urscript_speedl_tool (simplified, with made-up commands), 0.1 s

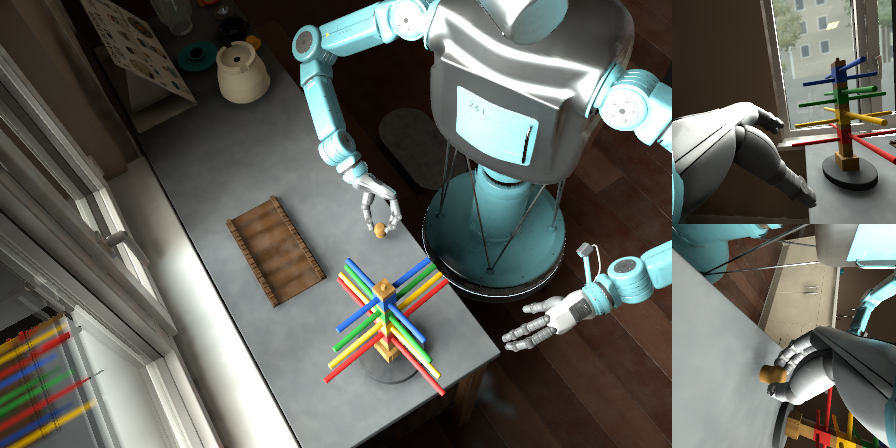R -37 1349 765, -7 71 -70, 99 0 -10, 24, tips 15 27 125, 25 66 126, 6 65 125. L 233 1199 442, -76 65 6, 48 49 73, 96, tips 15 12 123, 21 -106 124, 4 -106 125. Base. Camera 2094, -9 86 50, 99 11 0

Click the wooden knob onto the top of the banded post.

right: speedl(in_tool([-0.190, 0.008, -0.106, 0.00, 0.00, 0.00]), a=5)
right: rq_move(231)
right: set_thumb([0.004, 0.010, -0.011])
right: set_index([0.000, 0.000, 0.000])
right: set_middle([0.001, -0.011, -0.011])
left: speedl(in_tool([0.000, 0.000, 0.000, 0.00, 0.00, 0.00]), a=5)
left: rq_move(0)
left: set_thumb([0.000, 0.000, 0.000])
left: set_index([0.000, 0.000, 0.000])
left: set_middle([0.000, 0.000, 0.000])
set_base([0.000, 0.000, 0.00])
